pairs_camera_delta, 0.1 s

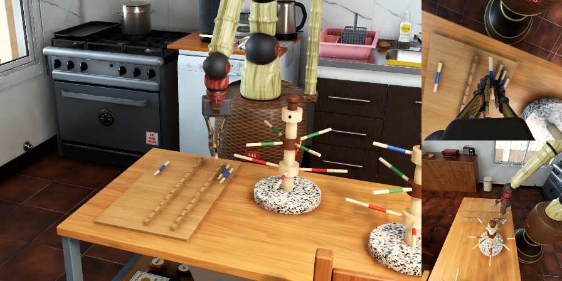R 17 27 1798, -1 93 37, 100 -1 4, 8. Base. Camera 795, 0 -92 -38

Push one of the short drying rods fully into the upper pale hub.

position x=+45 y=-30 z=-14 rotation rx=+0.1 ry=-5.4 rz=-2.7 grip=-8 | base forward=+0 left=+0 turn_left=+0.0
